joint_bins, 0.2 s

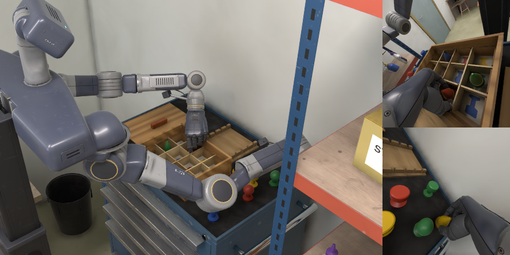R joints 37 67 -54 38 73 -62 -43, 686 -336 35, 1 1 -100, 87 50 2, 13, tips 15 28 125, 15 68 126, 7 44 69, -10 40 61, -21 40 55. L joints 1 71 -66 41 95 -93 -94, 516 -27 40, 1 2 -100, 65 76 2, 17, tips 14 -25 124, 16 -69 125, 6 -45 64, -10 -41 57, -21 -41 52. Torso joints 686. Base. Camera -350 -1043 1090, 53 62 -58, 76 -65 0

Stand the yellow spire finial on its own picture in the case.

132 133 129 141 125 119 137 0 128 128 128 128 128 128 128 128 126 128 129 126 128 128 127 128 129 128 129 128 127 129 69 128 129 129 128 127 128 128 128 128 128 128 128 128 128 128 128 128 128 128
